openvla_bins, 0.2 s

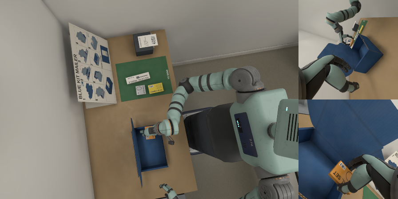R 1 180 1075, -2 15 99, -99 14 -4, 45, tips 13 8 104, 18 66 105, 3 66 105. L 78 469 1006, -50 6 86, 38 91 16, 40, tips 13 -13 105, 18 -65 105, 3 -66 105. Base. Camera 1209, 2 -16 -99

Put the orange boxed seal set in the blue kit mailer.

133 164 123 129 128 126 97 128 128 128 128 128 128 128 128 128 128 128 128 128 128 128 126 128 128 128 128 128 128 128 128 128 128 128 128
